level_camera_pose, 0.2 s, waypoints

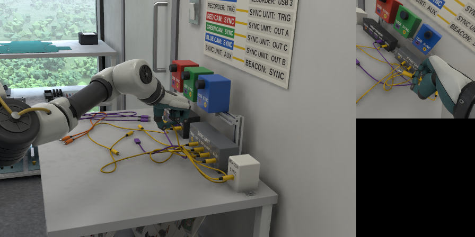R -3 375 1050, 9 97 24, 78 -22 58, 0, tips 18 36 106, 19 51 108, 6 45 63, -10 43 56, -22 41 51. Base. Camera 494, 1 31 95, 100 -3 0
R499594512509597524578478558000t500500500i500500500m500500500r500500500l500500500 B500500500

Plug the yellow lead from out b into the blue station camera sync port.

R501591513519595524590473533000t502512494i503488492r499500500l501499501
